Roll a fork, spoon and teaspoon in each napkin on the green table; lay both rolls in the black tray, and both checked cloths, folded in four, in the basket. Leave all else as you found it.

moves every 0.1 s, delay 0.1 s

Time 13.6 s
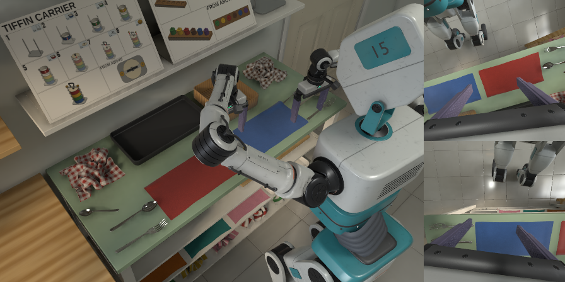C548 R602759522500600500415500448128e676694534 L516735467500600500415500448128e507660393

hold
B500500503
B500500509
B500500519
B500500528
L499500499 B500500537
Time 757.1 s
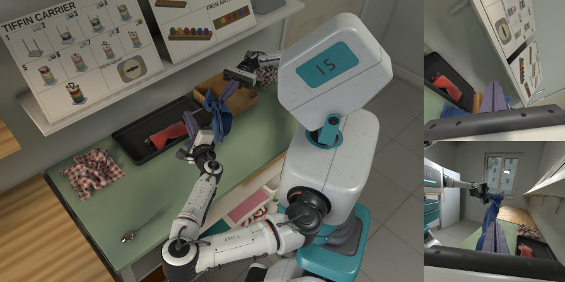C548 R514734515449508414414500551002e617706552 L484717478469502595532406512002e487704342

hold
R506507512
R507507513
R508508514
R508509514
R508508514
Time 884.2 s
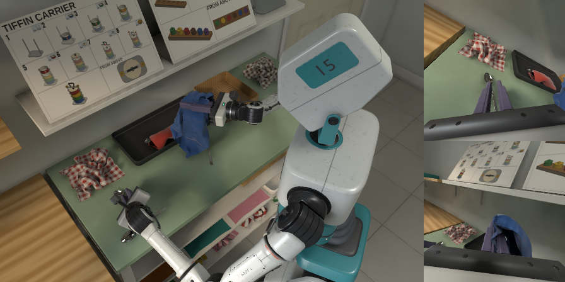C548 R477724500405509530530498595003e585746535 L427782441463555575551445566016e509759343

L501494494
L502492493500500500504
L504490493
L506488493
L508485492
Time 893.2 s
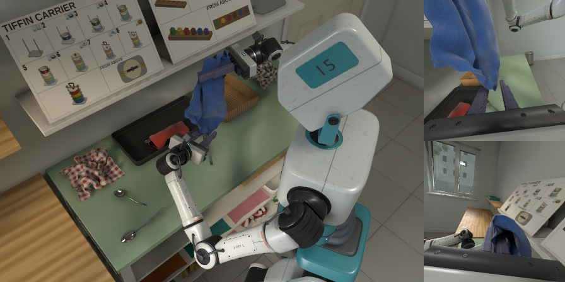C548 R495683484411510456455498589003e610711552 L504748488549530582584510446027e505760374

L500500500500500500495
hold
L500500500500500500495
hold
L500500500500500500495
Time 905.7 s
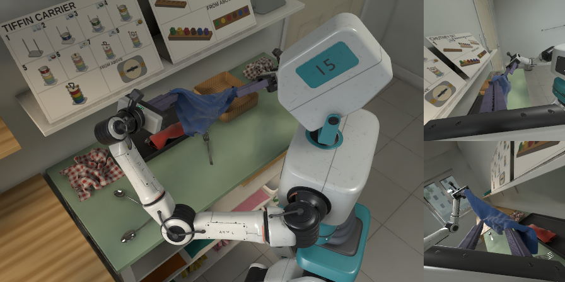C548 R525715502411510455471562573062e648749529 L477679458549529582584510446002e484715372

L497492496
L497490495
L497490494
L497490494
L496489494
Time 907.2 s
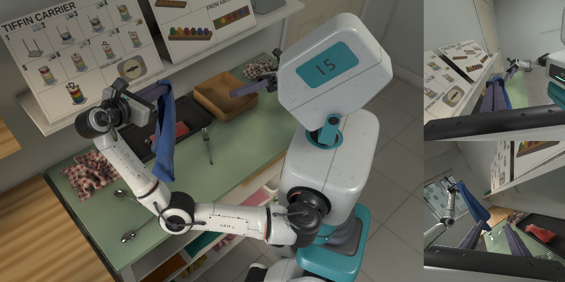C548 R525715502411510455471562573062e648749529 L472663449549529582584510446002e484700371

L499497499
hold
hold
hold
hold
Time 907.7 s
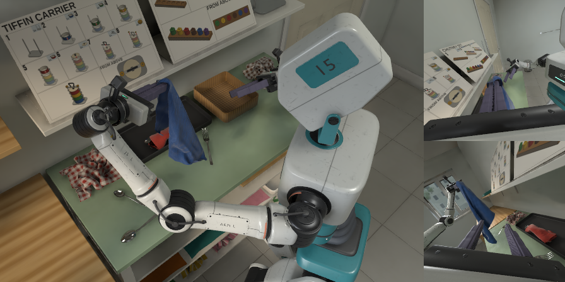C548 R525715502411510455471562573062e648749529 L472662449549529582584510446002e484698371

hold
hold
hold
hold
hold
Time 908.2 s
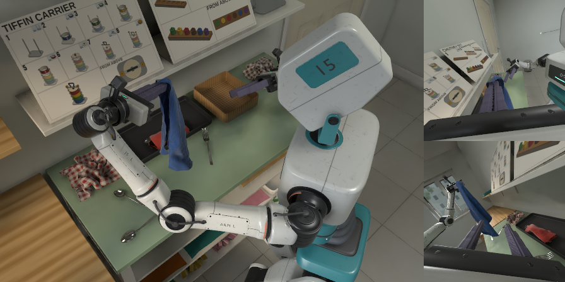C548 R525715502411510455471562573062e648749529 L472662449549529582584510446002e484698371

hold
hold
hold
hold
hold
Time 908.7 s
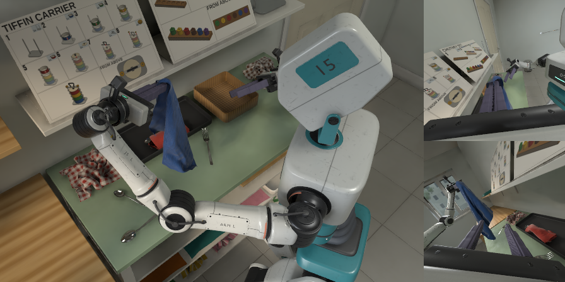C548 R525715502411510455471562573062e648749529 L472662449549529582584510447002e484698371

hold
hold
hold
hold
hold
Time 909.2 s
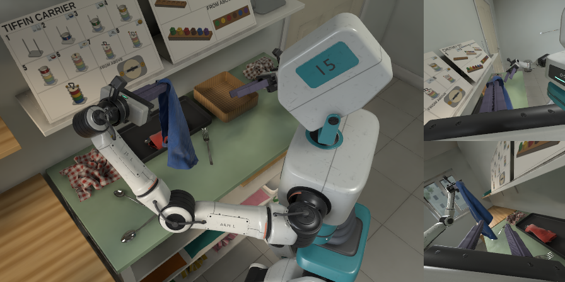C548 R525715502411510455471562573062e648749529 L472662449549529582584510446002e484698371

hold
hold
hold
hold
hold
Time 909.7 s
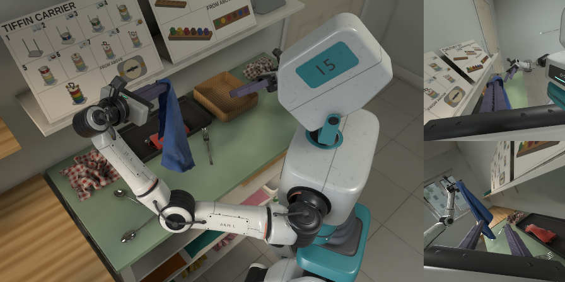C548 R525715502411510455471562573062e648749529 L472662449549529582584510446002e484698371

hold
hold
hold
hold
hold
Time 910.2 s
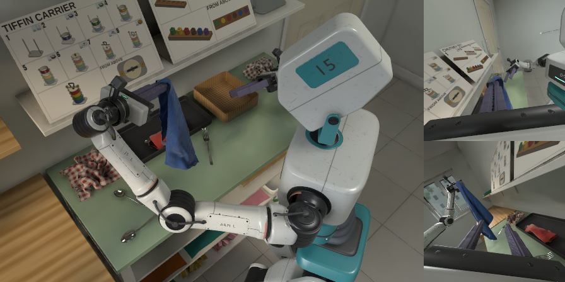C548 R525715502411510455471562573062e648749529 L472662449549529582584510446002e484698371

hold
hold
hold
hold
hold
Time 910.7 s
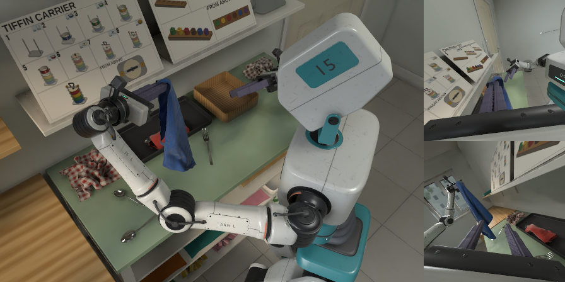C548 R525715502411510455471562573062e648749529 L472662449549529582584510446002e484698371

hold
hold
hold
hold
hold
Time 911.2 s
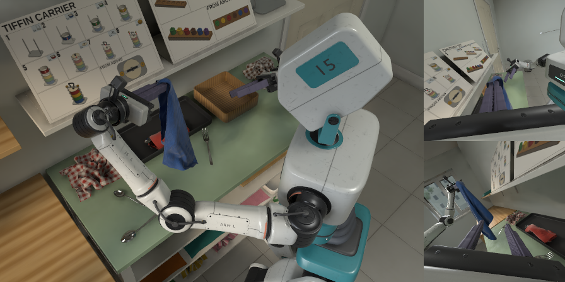C548 R525715502411510455471562573062e648749529 L472662449549529582584510446002e484698371

hold
hold
hold
hold
hold
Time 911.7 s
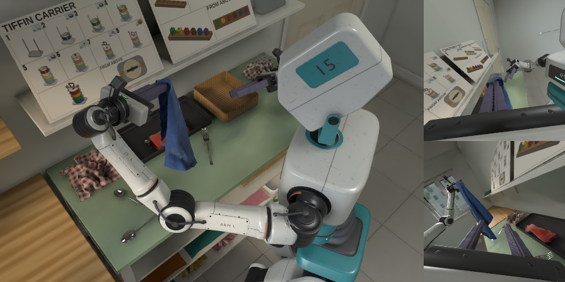C548 R525715502411510455471562573062e648749529 L472662449549529582584510446002e484698371

hold
hold
hold
hold
hold
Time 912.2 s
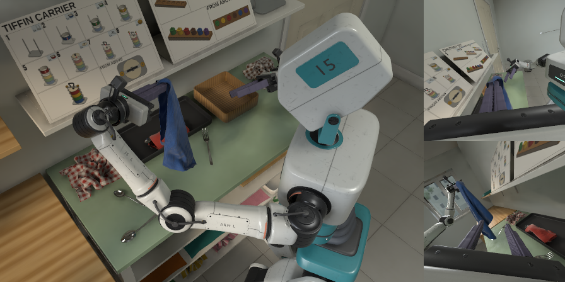C548 R525715502411510455471562573062e648749529 L472662449549529582584510446002e484698371

hold
hold
hold
hold
hold
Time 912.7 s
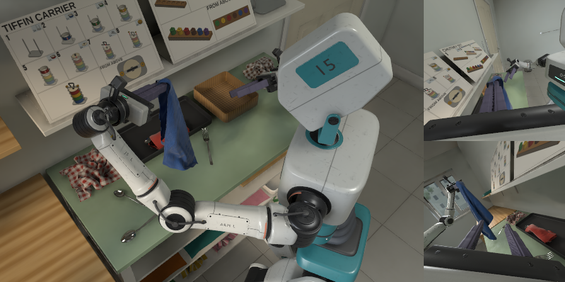C548 R525715502411510455471562573062e648749529 L472662449549529582584510446002e484698371

hold
hold
hold
hold
hold
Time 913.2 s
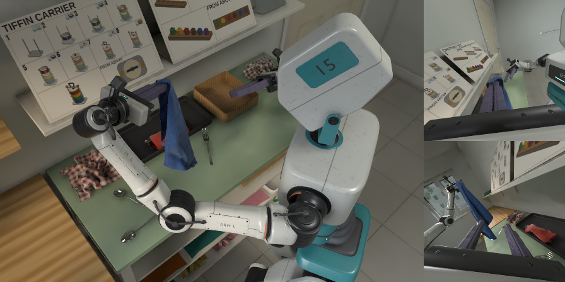C548 R525715502411510455471562573062e648749529 L472662449549529582584510446002e484698371

hold
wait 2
R499500501
R498501502500501500500
R496501504500503500500
R494500506500504500500e498502500
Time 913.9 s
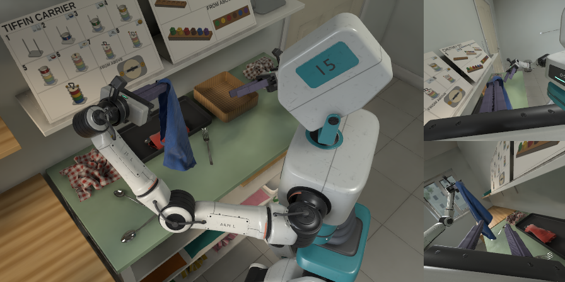C548 R524716502411510456471562573062e648749529 L472662449549529582584510447002e484698371

R492500508500505500500e495503501
R491500510499505500500e496501502
R490499511499506500500e496500502
R488498513500508501500e495500502
R487497513500508502500e495500503
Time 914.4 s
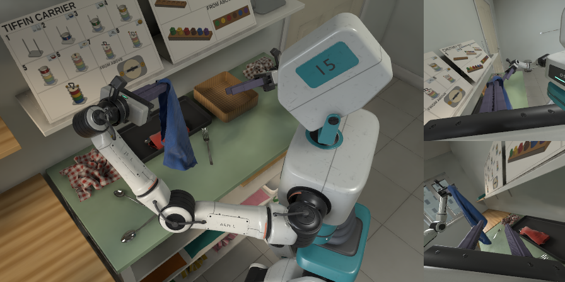C548 R520716507407510464478563575062e646749530 L472662449549529582584510446002e484698371

R487495514499508503500e494500504
R487493515499509503500e494500504
R487490515499509504500e493500504
R488487514500509506500e492500504
R488485513500508507500e492500504
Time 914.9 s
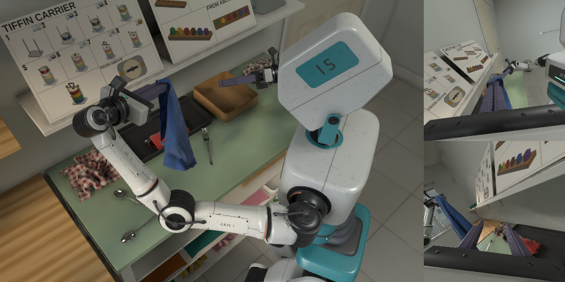C548 R513712515402505479487563577062e643749532 L472662449549529582584510446002e484698371

R489481511500507508500e491499505
R491478508500506510500e491499505
R492476504500505511500e491499505
R494474500501504512500e491498505
R496473495502502512500e491498505
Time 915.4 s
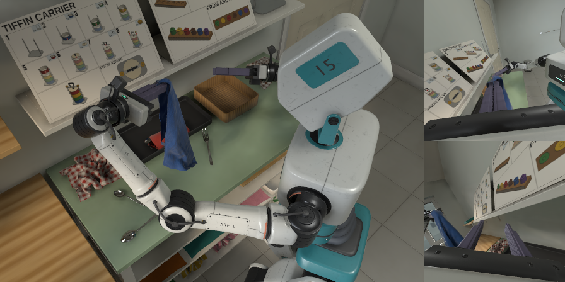C548 R507701520401488492486561578062e638748535 L472662449549529582584510447002e484698371

R497473490503500512500e490498505
R499473485503498513500e490497505
R501474479504495513500e491496505
R503477473506493512500e491496506
R504481468507492511500e491495506
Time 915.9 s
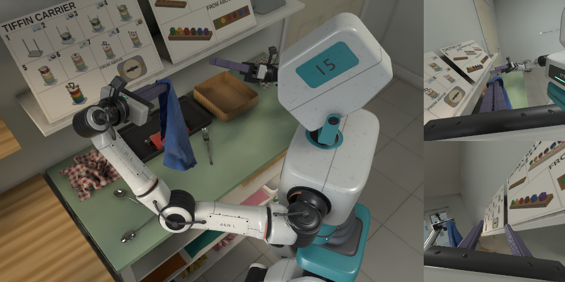C548 R506687513407466489471551581062e632746538 L472662449549529582584510446002e484698371

R506486463507490509500e492494506
R507491460509488507500e491494505
R507497458510488506500e491495505
R507504457511488504500
R507511456513487501500
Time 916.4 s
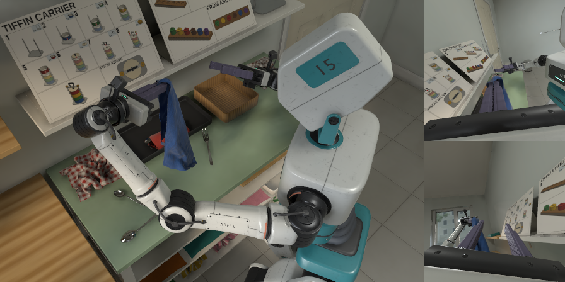C548 R509680493418455466449533579062e627744541 L472662449549529582584510446002e484698371

R506517459513488499500e492492506
R505523462513489497500e492494504
R503529466514490495500e492493504
R502533471515492494500e494492505
R501536476515494493500e495492505
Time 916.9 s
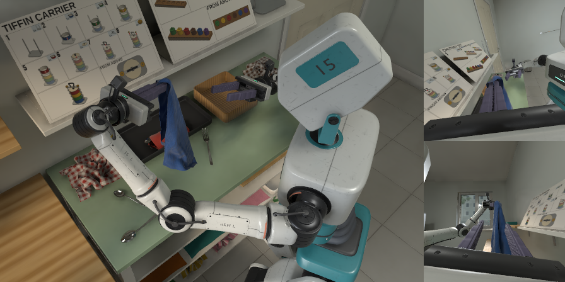C548 R512691471427469439433516572062e623740544 L472662449549529582584510446002e484698371

R500537481515496492500e495492504
R498538487514498491500e495492504
R496538493513499491500e495492504
R495537498513501491500e495493503
R494536502513503491500
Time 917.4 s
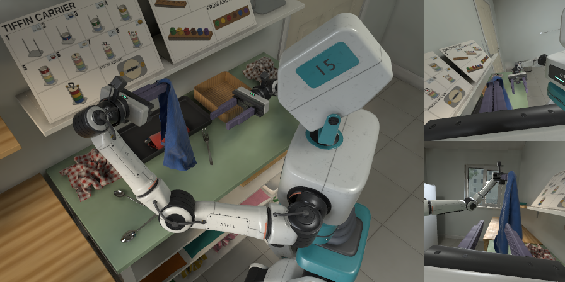C548 R511711461429497430430507571062e620736546 L472662449549529582584510447002e484698371

R494533505512504492500
R493529508511505493500
R493526511510505494500e497495502
R493523512508505495500e498494502
R493520513507506496500e498494502
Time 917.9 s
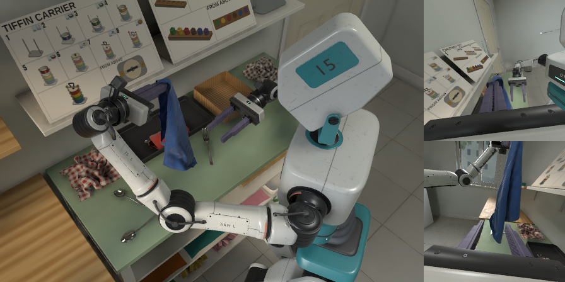C548 R507729464425522437436501577062e618733547 L472662449549529582584510446002e484698371

R494516513507506496500e498496502
R494513512506506497500e498497501
R495511511505505498500e498497501
R496508510504504498500e498497501
R497506508503504498500e499498501
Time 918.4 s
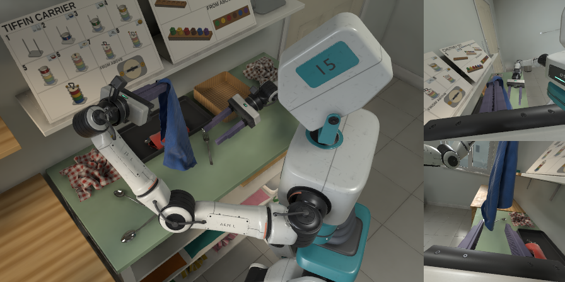C548 R504737471421534449444495583062e617731548 L472662449549529582584510447002e484698371

R497504506502503499500
R499503504
hold
R500500500
hold
